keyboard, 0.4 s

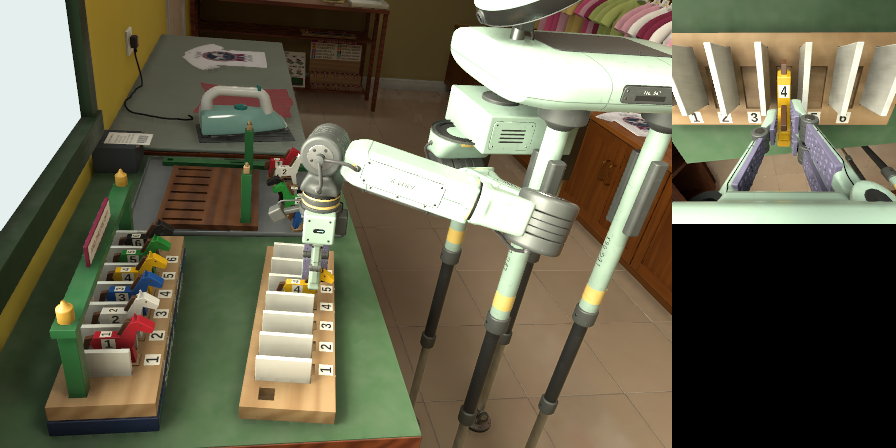R 20 588 813, 1 100 0, 0 0 100, 14. Base. Camera 1524, 5 50 86, 99 -10 0

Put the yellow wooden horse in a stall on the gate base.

> z12
